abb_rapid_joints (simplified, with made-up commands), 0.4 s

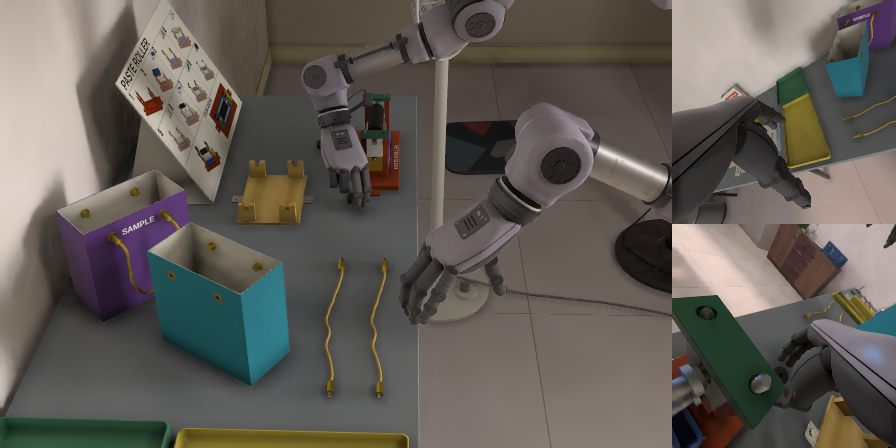R joints 18 17 50 52 -85 -117, 395 -331 21, 0 0 -100, -14 99 0, 42, tips 15 19 124, 23 75 125, 5 75 125, -11 40 66, -27 38 60. L joints -12 18 131 12 -81 12, 400 321 287, 0 0 -100, -100 0 0, 96, tips 15 12 123, 26 -105 124, 5 -106 125, -16 -106 122, -40 -102 103. Torso joints 663. Base. Camera 697 1204 1041, -14 -81 -57, -98 19 -3
T_ROB_R: MoveAbsJ [18.2,16.7,50.4,51.6,-85.0,-116.7], v10, fine, tool0;
T_ROB_R: g_MoveTo 41.7;
T_ROB_R: Set_thumb [15.0,18.5,124.1];
T_ROB_R: Set_index [23.0,75.0,125.0];
T_ROB_R: Set_middle [5.0,75.4,125.2];
T_ROB_R: Set_ring [-11.3,40.0,66.4];
T_ROB_R: Set_little [-27.0,37.5,60.0];
T_ROB_L: MoveAbsJ [-11.8,18.1,130.9,11.9,-80.9,12.0], v10, fine, tool0;
T_ROB_L: g_MoveTo 96.0;
T_ROB_L: Set_thumb [15.0,12.0,123.1];
T_ROB_L: Set_index [25.9,-105.4,124.4];
T_ROB_L: Set_middle [5.0,-106.2,125.3];
T_ROB_L: Set_ring [-16.1,-106.3,121.7];
T_ROB_L: Set_little [-39.7,-102.0,103.2];
Set_torso [663.2];
Set_base [0.0,0.0,0.0];

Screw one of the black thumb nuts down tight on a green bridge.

T_ROB_R: MoveAbsJ [19.0,16.3,48.2,51.2,-84.0,-117.9], v30, fine, tool0;
T_ROB_R: g_MoveTo 39.9;
T_ROB_R: Set_thumb [15.0,19.5,124.1];
T_ROB_R: Set_index [23.2,74.4,125.0];
T_ROB_R: Set_middle [5.0,73.4,125.2];
T_ROB_R: Set_ring [-11.4,40.0,65.7];
T_ROB_R: Set_little [-27.0,37.5,60.2];
Set_base [-0.1,-0.2,0.0];
